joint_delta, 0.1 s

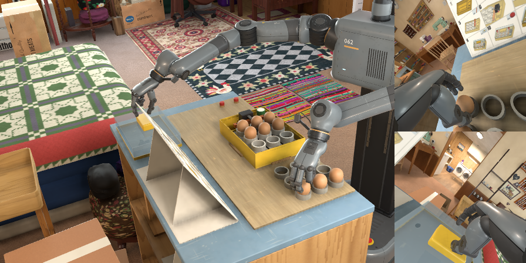R joints 62 72 -68 59 73 -37 30, 735 -572 902, 17 -5 -98, 93 -31 18, 22, tips 16 20 123, 26 72 125, 6 44 75, -13 40 67. L joints 93 57 -107 110 51 -60 102, 623 108 846, 0 0 -100, -98 -19 0, 53, tips 17 -12 124, 27 -81 125, 6 -82 125, -13 -40 66. Torso joints 560. Base. Camera 1538 758 1704, -54 -67 -51, -74 66 -9

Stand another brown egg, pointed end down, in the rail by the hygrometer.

R500501500501500500500501t500500500i500500500m500500500r500500500 L485491497493483501515490t500495500i500505500m500505500r500500500 B500500500
